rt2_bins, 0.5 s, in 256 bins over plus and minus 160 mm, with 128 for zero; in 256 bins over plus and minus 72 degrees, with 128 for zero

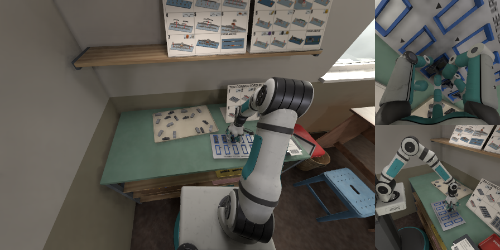R 541 -140 30, -4 -4 -100, -2 100 -3, 34, tips 0 -28 145, 25 -8 108, 14 19 146, -13 19 145, -25 -9 108. Base. Camera 20 187 794, 64 1 -77, 1 -100 0

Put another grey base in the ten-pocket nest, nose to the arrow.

0 128 128 128 128 128 128 201 128 130 128 128 128 128 127 127 128 129 127 128 128 128 128 128 128 128
